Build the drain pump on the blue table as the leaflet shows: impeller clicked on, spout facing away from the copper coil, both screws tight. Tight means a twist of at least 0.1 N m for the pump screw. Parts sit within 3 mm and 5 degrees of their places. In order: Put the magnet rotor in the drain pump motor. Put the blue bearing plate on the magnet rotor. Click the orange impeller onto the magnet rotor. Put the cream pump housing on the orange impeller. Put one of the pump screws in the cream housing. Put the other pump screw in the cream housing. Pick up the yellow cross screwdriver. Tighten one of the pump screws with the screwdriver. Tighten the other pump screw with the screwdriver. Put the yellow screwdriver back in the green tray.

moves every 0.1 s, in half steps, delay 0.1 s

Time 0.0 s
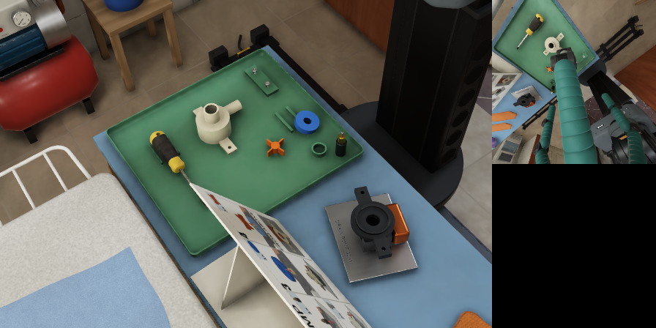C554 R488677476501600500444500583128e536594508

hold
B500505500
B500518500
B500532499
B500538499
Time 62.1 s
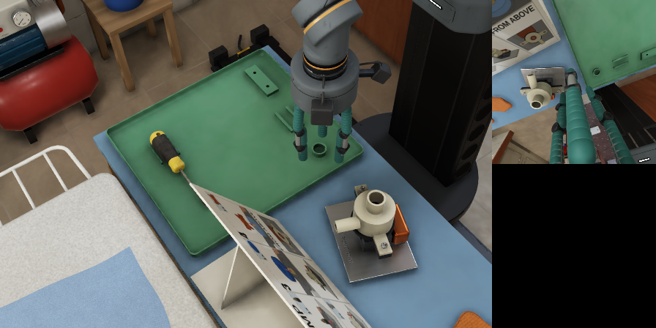C554 R520720415501600501420500560054e550612452

R393534546501554503500
R393534546501552503500
R393534546499552502500
R395534548499552502500
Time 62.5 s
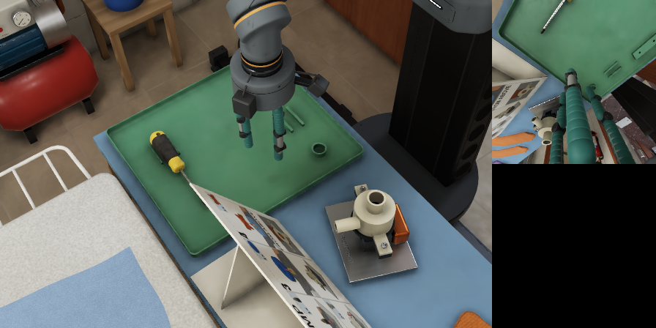C554 R495729426501600502454499589054e533619454

R395534548499554502500
R395534548499554502500
R393534546498552503500
R393534546500552504500
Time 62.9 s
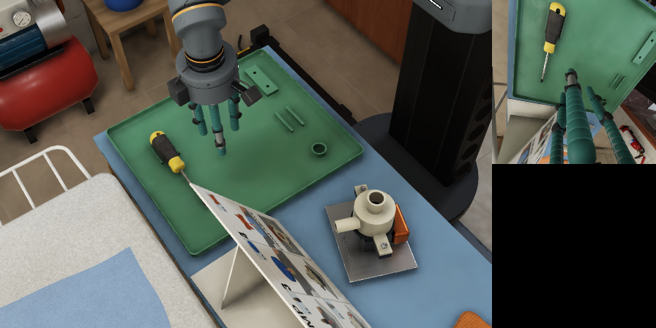C554 R472736437502600501492499600054e515628459

R396534546501552503500
R398532542499550502500
R409530540498544503500
R425524533500536504500
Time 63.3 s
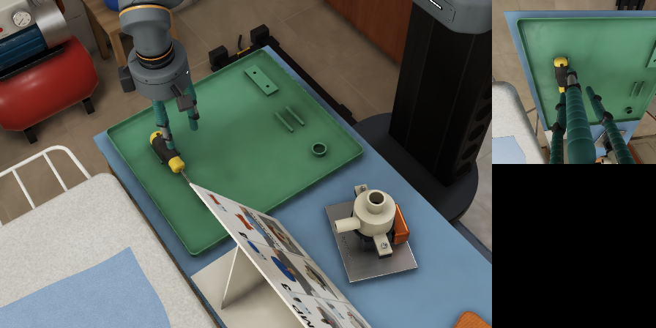C554 R450743447502600501530499595054e499641466

R453514518500524504500
R475506506499512502500
R490502501
R497500501499500502500
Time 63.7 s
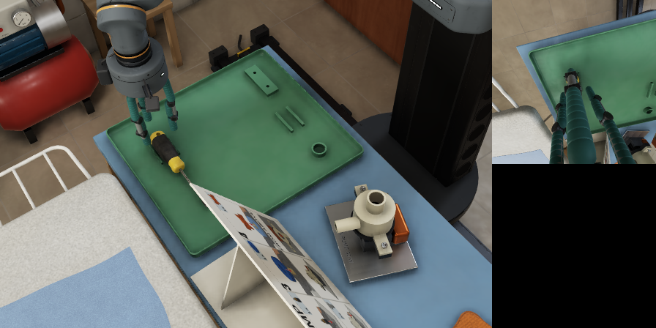C554 R441746450501600500545499589054e491650470

hold
hold
hold
hold
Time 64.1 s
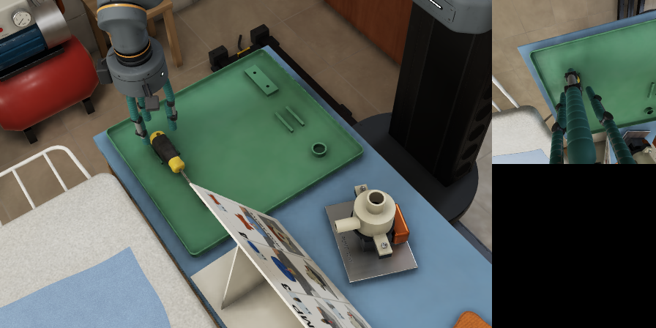C554 R441746451500600500545500589054e491649470

R500506500500500500496
R499514497
R499528497
R499536497
R499536497
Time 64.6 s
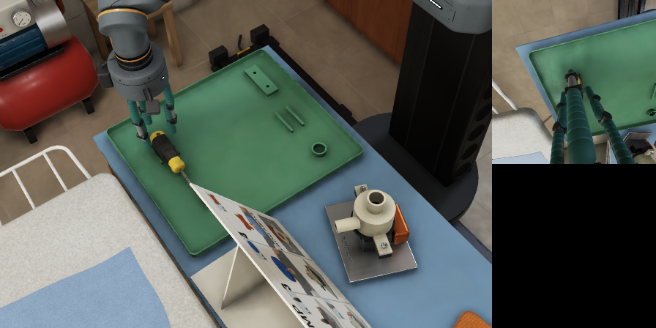C554 R441749450501600500545500589050e491652470

R499528497500500500500
R500518500e502520497
R500508500
hold
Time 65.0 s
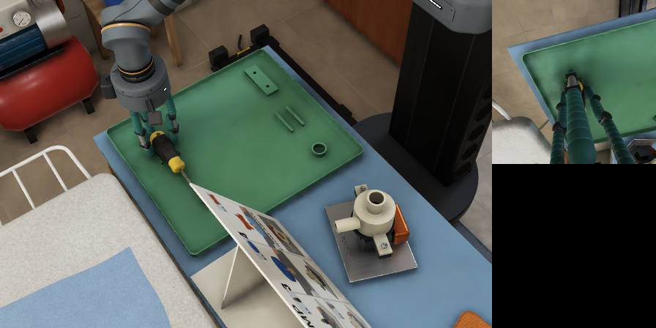C554 R441755450501600500545499589050e490656469

hold
hold
R500502500500500500490
R500502500500500500490
R500502500500500500490
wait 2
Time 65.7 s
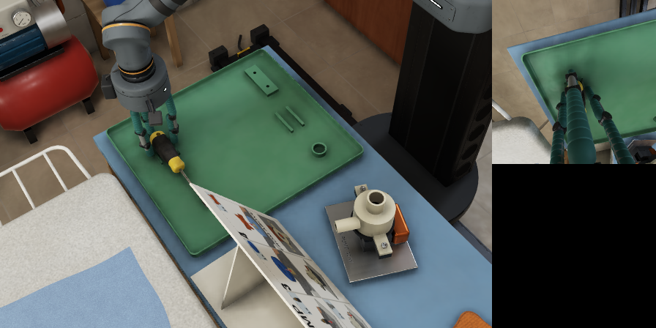C554 R441755450501600500545500589050e490657469

hold
R500504500502500501490
hold
hold
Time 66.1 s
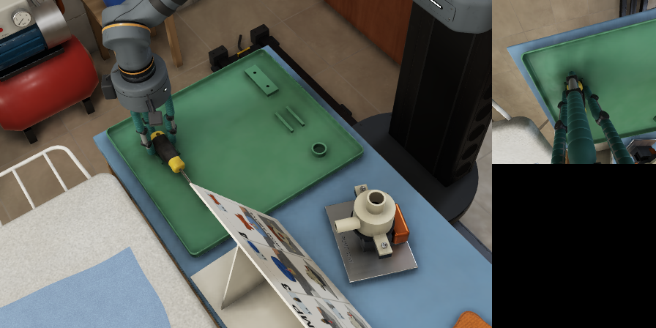C554 R441755450501600500545500589040e490657469

R499504502501500498496
hold
hold
R506498499503500502500
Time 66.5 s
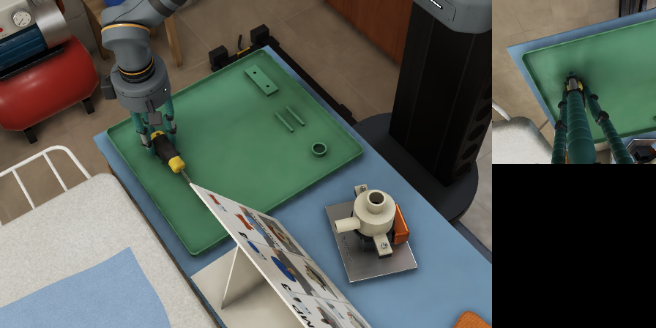C554 R441755450501600500545499589039e490657469

R512490496507500504500
R525474490514498508500
R537458486519498512500
R546452484522498514500
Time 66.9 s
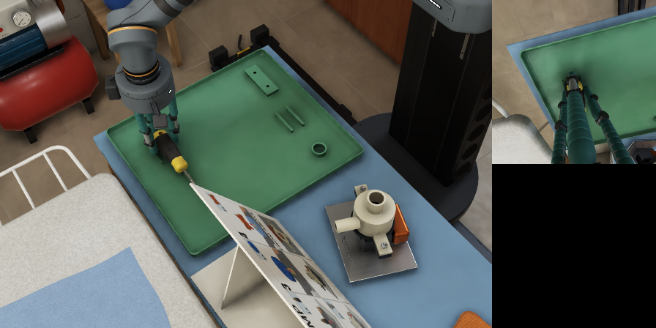C554 R444753449498600505545497589039e494653466

R545454481522500514500
R536460476520500513500
R532464468519500512500
R528470463519500512500
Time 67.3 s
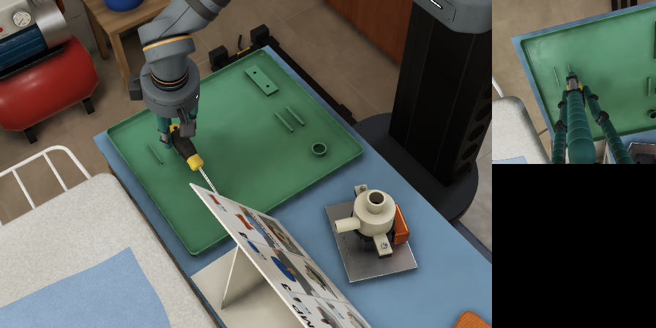C554 R453744445487597519545488589039e507644456

R527472460517500511500
R525476464515500510500
R524478465510500506500
R520474468501500498500
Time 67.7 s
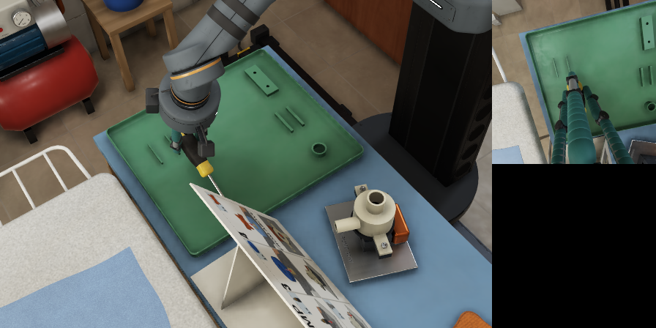C554 R458738437480593531546481587039e515643446

R519466469491500492500
R520458468480500487500
R524452465475500484492
R528452459474500481500
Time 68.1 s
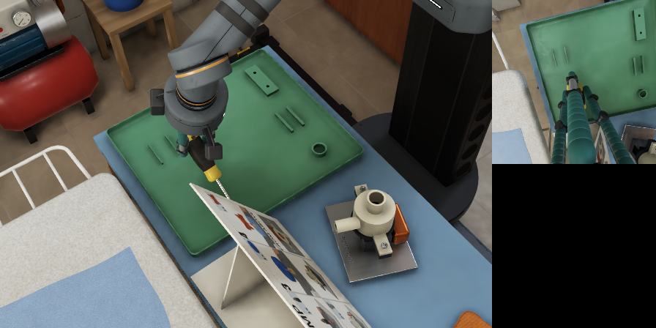C554 R463731430483595526545484588039e518639446

R531456454476502482500
R532462449479502485500
R536468447481500486500
R537472445485500490504
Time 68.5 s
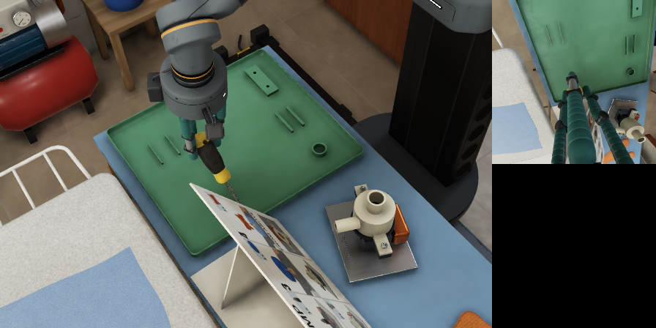C554 R468722422494599511544493589039e518633449

R536478442488500493500
R537486441493500496500
R533492447
R524498461
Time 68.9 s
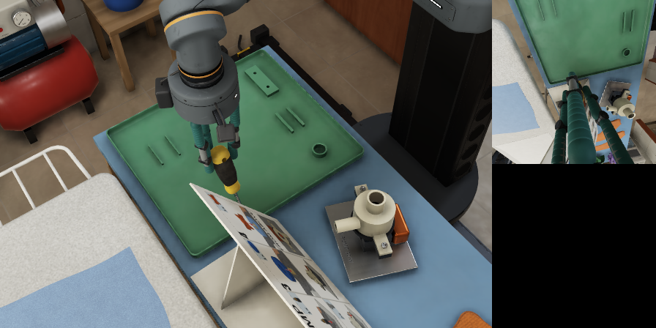C554 R477716409501600501544498590039e519633447

R513500475
R503502488
hold
hold
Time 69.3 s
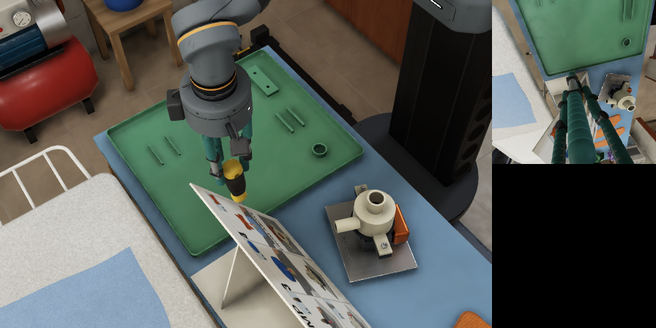C554 R481715403501600501544498590038e522634443

R497502501497500501490
hold
hold
hold
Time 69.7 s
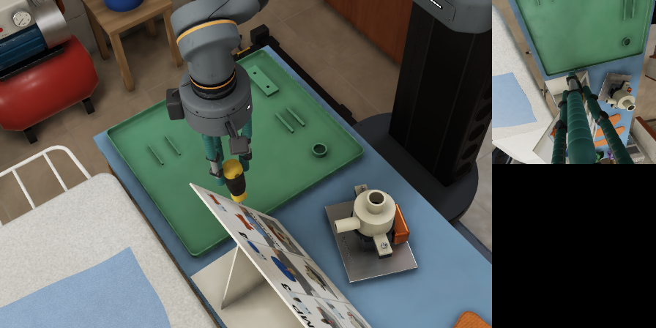C554 R481715403501600500544499590038e521634444

hold
hold
R498498499
R498490499
R504474500500492500500
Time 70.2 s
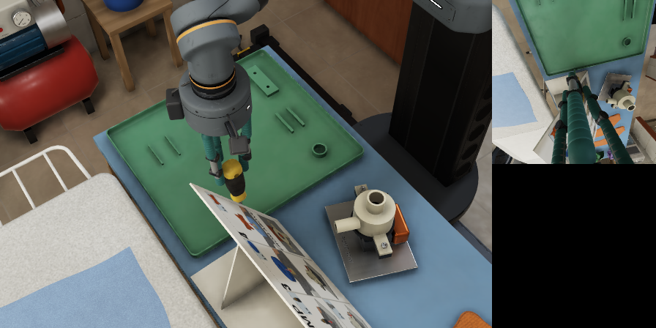C554 R481715403501600500544500590038e522634444

R513458506500480500500
R527454514500454500500
R539456524500428500500
R550462529500408500500
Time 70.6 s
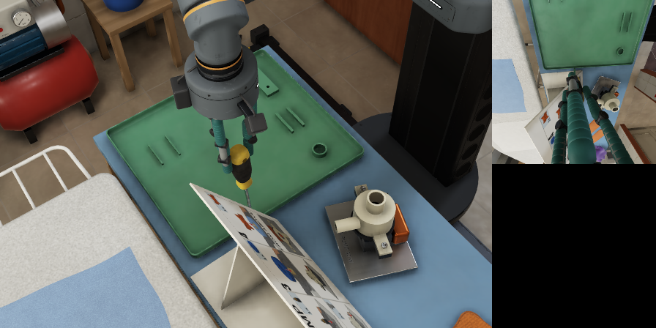C554 R484708404500600500527500596038e524628446

R558464532500396500500
R563468532500392500500
R562468529500390500500
R564468519499390497500e541466528
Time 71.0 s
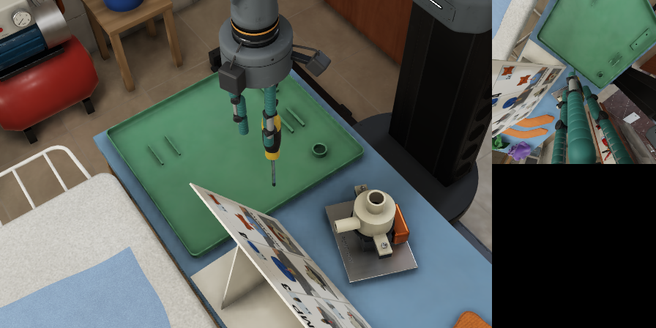C554 R497699411499600498446501584038e535614454

R564470507499390497500
R567470495501390498500
R567470487501388498500
R566470485502390497500
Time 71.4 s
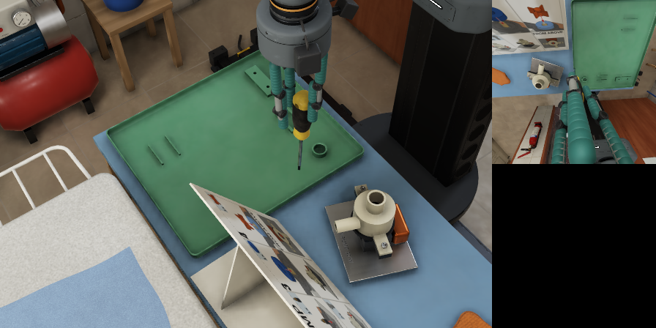C554 R511692412501600497402502517038e544608460

R567468483500390496500
R567468483500390496500
R569468484500390496500
R566470485501390498500
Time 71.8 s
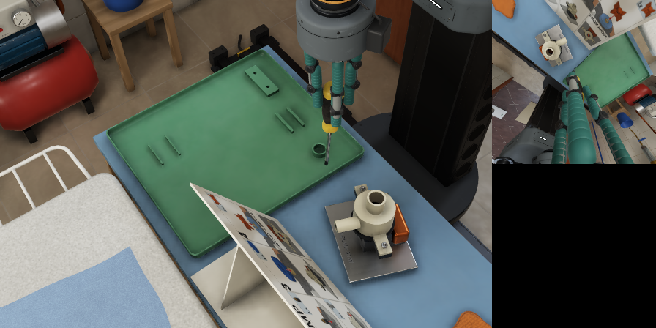C554 R525685409505600500421504439038e548606461

R566472485501390498500
R561482486502400497500
R550496489502416497500
R533522492499442497500
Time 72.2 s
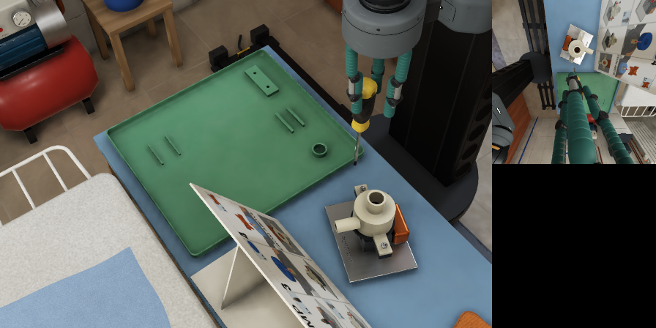C554 R539681406504600505485505401038e552606459

R518544494499468497500
R507554497
R501552498500498500500
R502536501
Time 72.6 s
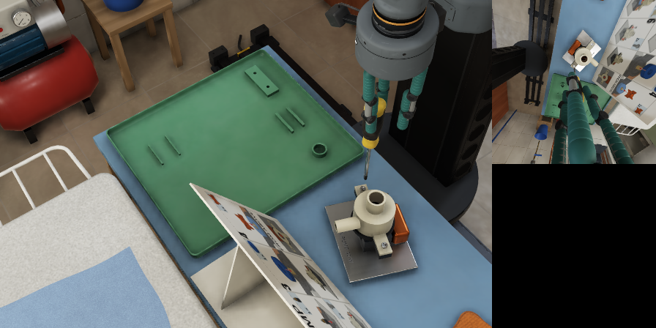C554 R542690405505600506507506400038e553607457

R502518501
R499506502
hold
hold
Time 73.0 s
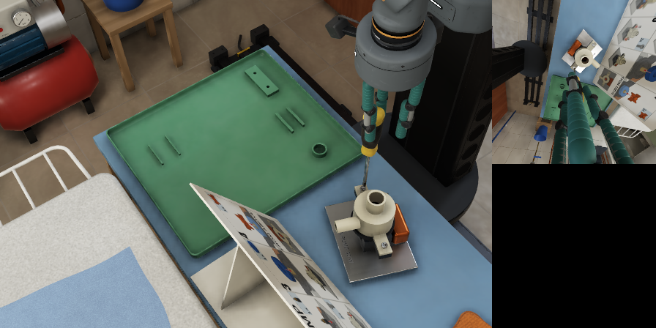C554 R542694405504600506507505400038e553607456

hold
hold
R500506500
R503512502501500503500
R503512502
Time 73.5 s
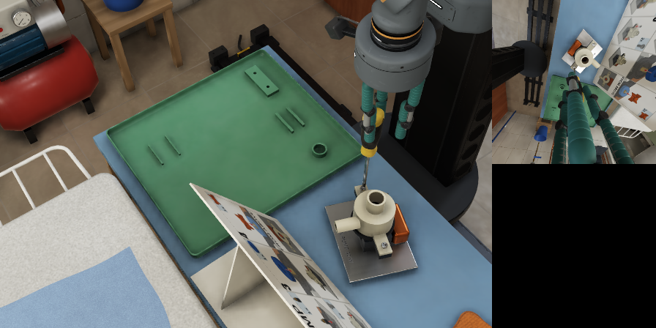C554 R542695405504600506506505400038e553607456

R503508499
R500508500
R500508500500506500500
R497508493500546500500
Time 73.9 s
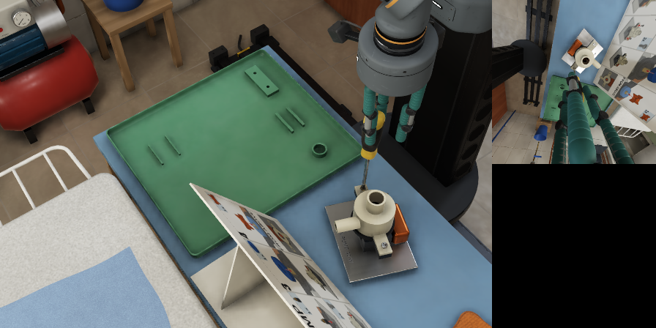C554 R543696405503600506506506400038e554607456

R490508489500588500500e503504488
R484508488501610498500
R485510490500614500500
R482508496500614500500
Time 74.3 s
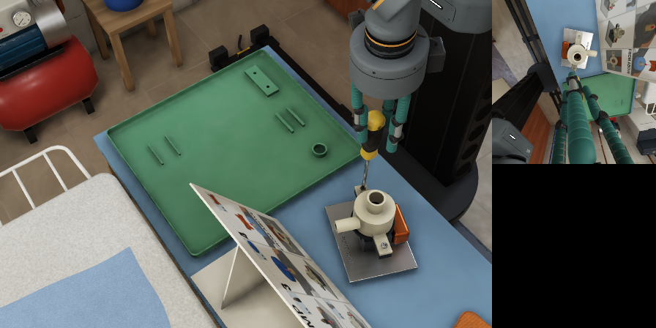C554 R541697403506600504445506417038e554608454

R481508500500614500500
R482508503500614500500
R483508504502614501500
R485508512500614500500
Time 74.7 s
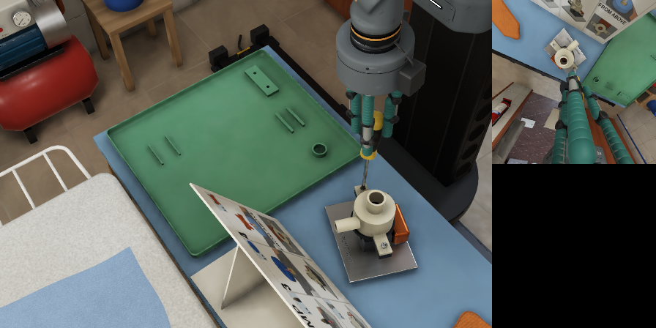C554 R537697403506600498401506485038e554607456

R487508513500614500500
R492508516500614500500
R493508515503614499500
R498508515503614499500
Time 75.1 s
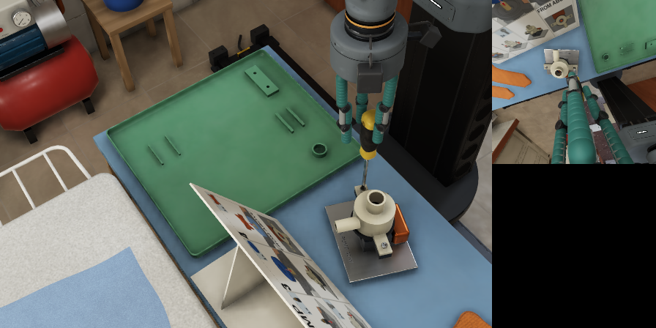C554 R534697406503600494423506564038e557605459

R504506517502614501500e536496503
R507506516502614501500e538496503
R510506514502614501500
R511506512502614501500
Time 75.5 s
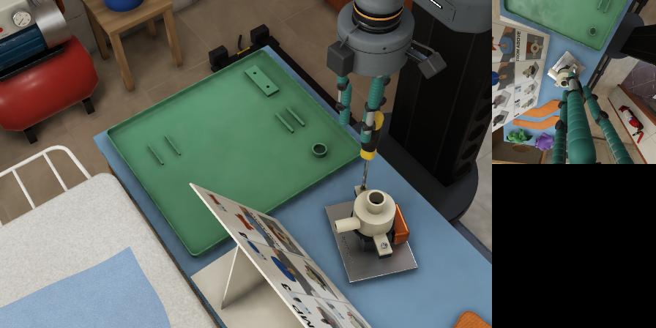C554 R535697409498600495497505600038e564604461

R510506514500614500500
R514506511500614500500
R518506504502614501500
R516506501503614499500
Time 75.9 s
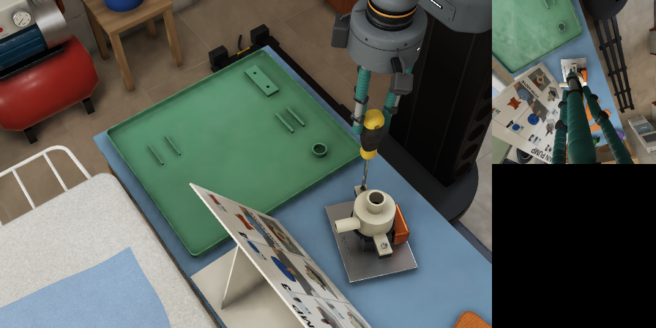C554 R538697412494600498573506569038e570604461

R518506494503614499500
R513506494501614498500
R514508492500606500500
R509508494500568500500
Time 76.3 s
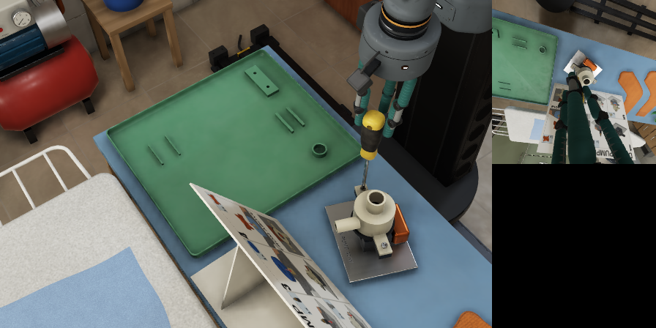C554 R542697411495600504600505492038e573606457

R504506498
R498506499501504498500
hold
hold
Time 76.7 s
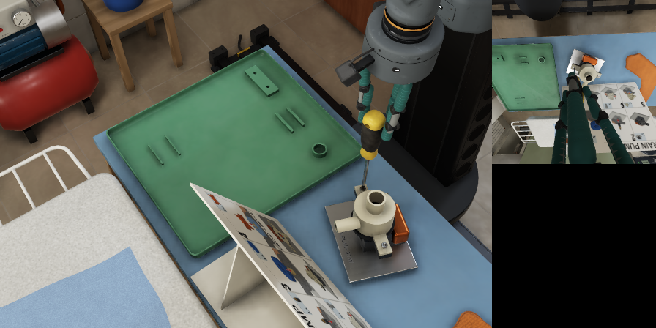C554 R542697410496600505596506473038e573607456

R500498500
R501490503500492500500
R494490506500452500500
R486494508501410498500
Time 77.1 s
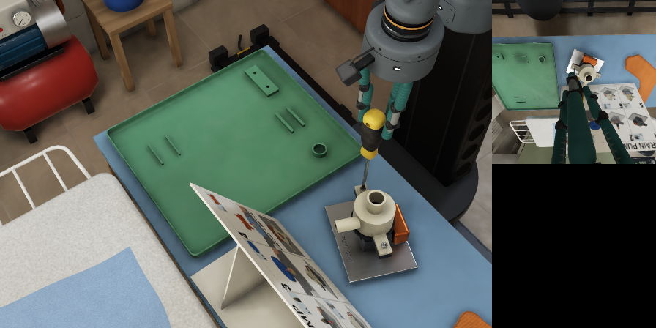C554 R542696410496600505597505475038e573606456

R481498507501390498500
R482500506500386500500
R484500499500386500500
R485498498500386500500
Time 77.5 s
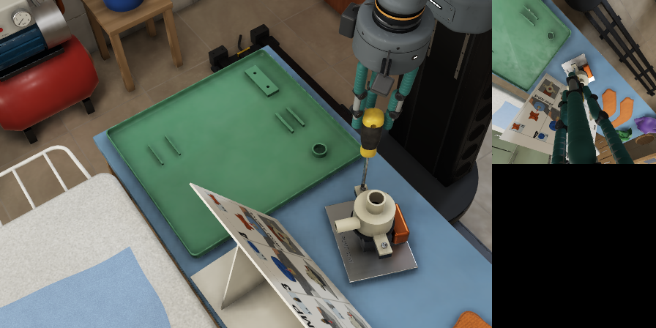C554 R539696412494600500583505556038e571604460

R480500494499386497500
R480500490499386497500
R490500486500384500500e476502497
R494500482500384500500e478504493
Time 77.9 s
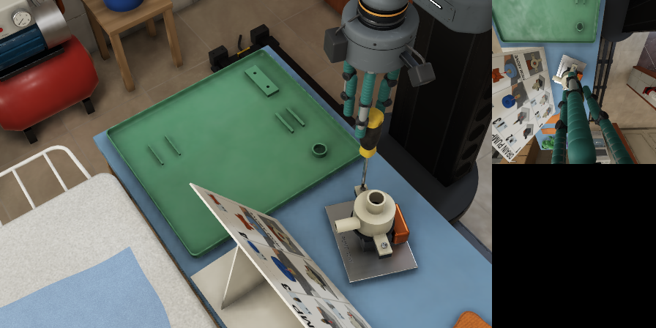C554 R535696410497600496512504599038e566603462

R494500482498386499500e472506492
R496500483498386499500
R502500482500386500500
R509498482500386500500
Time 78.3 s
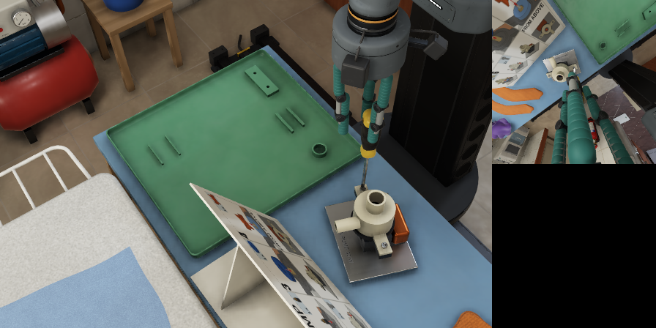C554 R534696406502600495433505574038e560604460

R511500483501384498500
R510500487499384497500
R511500490499384497500
R515500495498386499500
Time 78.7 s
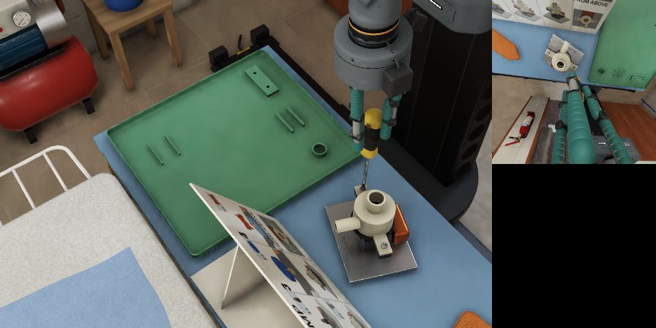C554 R536695403506600498400506498038e555606457

R521500497500386500500
R521500501500386500500
R517500503501386498500
R513500506501394498500
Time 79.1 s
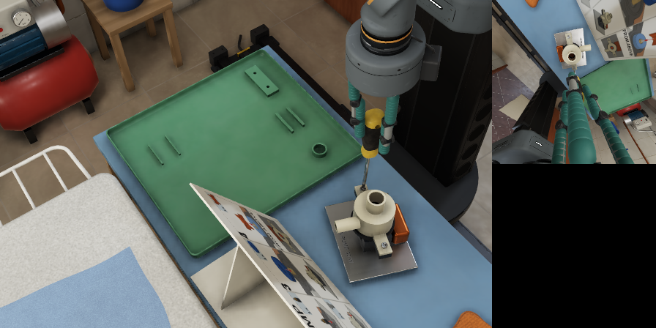C554 R541696403506600503436506423038e554607455

R510500506500434500500
R505500503500476500500
hold
hold
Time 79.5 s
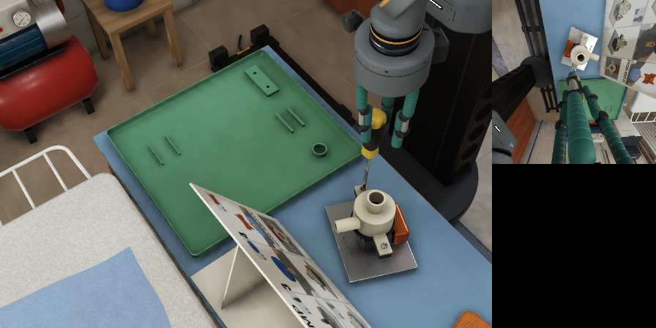C554 R542695404505600505472506404038e554608455

hold
R499500502500500500500
hold
hold
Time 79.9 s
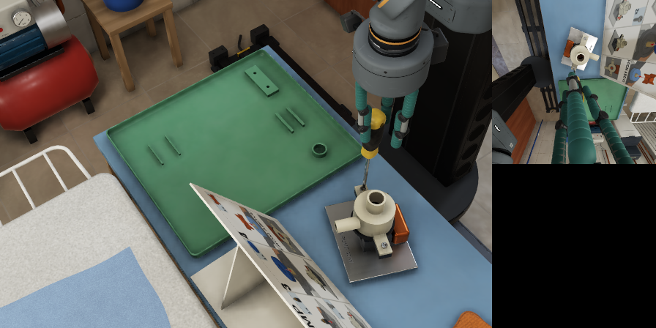C554 R542696404505600505472506404038e553608455

R500502500
R500504500
R500508500
R498510499500508500500
R493508496500546500500
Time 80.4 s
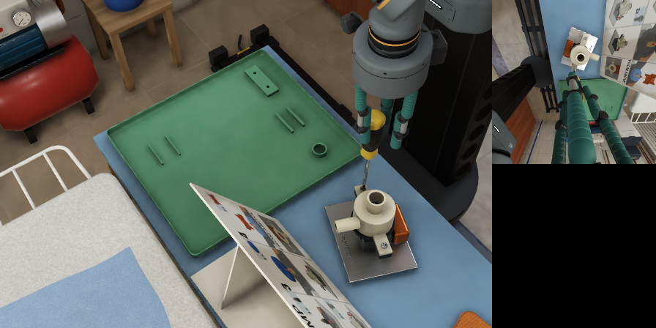C554 R542696404505600505472506404038e553608455

R489506495499590502500
R486506496499612502500e506496501
R480506497500616500500e509496501
R482506498502616501500e510496504
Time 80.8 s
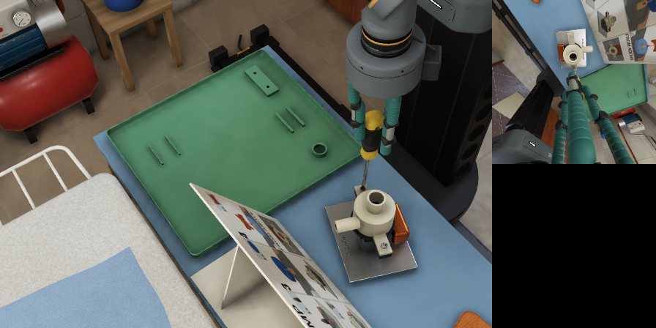C554 R540697403506600502434505425038e554607455

R485506505501616503500
R486506508501616503500
R487506513499616502500
R492506514501616503500
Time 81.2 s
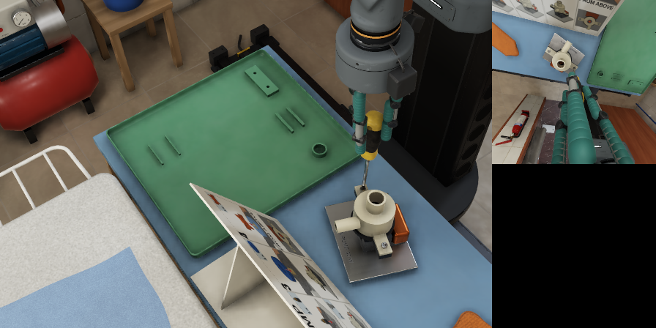C554 R536697404505600497401505512038e556606457

R493506515502616501500
R497506517502616501500
R499506516502616501500
R504506517502616501500
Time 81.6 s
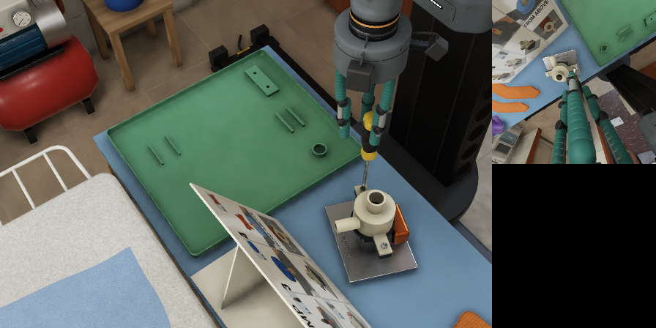C554 R535697406501600495435504576038e560604460

R508506514502616501500
R510506514502616501500
R513506510502616501500
R515506507502616501500
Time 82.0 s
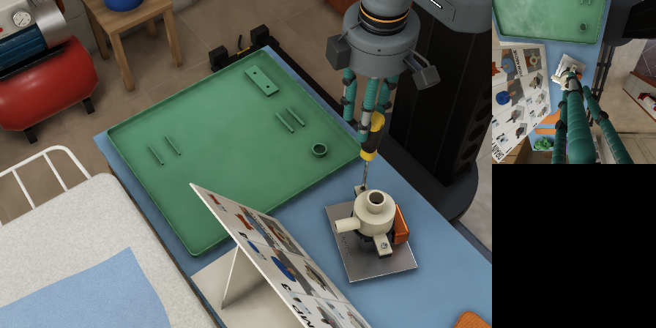C554 R536697410496600497525504597038e566604460

R516506505502616501500
R520506503501616503500
R520506498501616503500
R515506495500616500500
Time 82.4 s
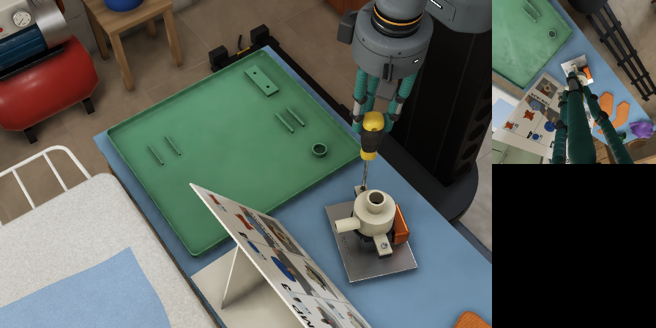C554 R539697411494600502590504544038e571605458

R513504491500608500500
R506496494500568500500
R501488498500518500500
R493488503501458498500
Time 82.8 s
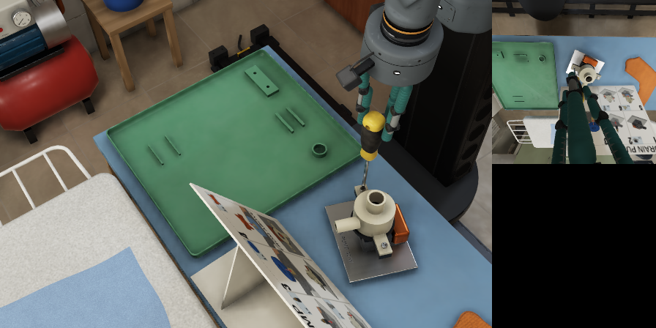C554 R542697410496600506597505475038e572607455

R489494507501410498500
R484500507501390498500
R482500506499388497500e497492517
R482498503499386497500e493494515
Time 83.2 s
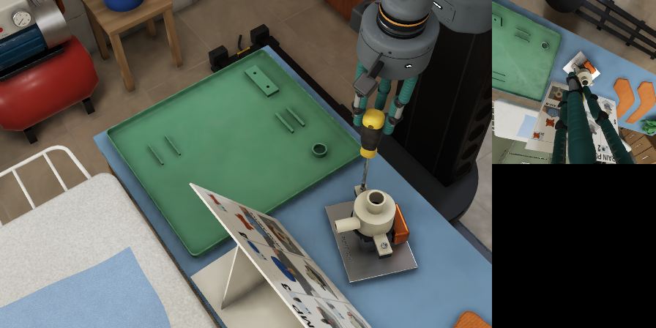C554 R540695411495600504596504527038e571605458

R486498496500386500500e484494514
R485500493500384500500e479496511
R486500489501386498500
R489500488499386497500
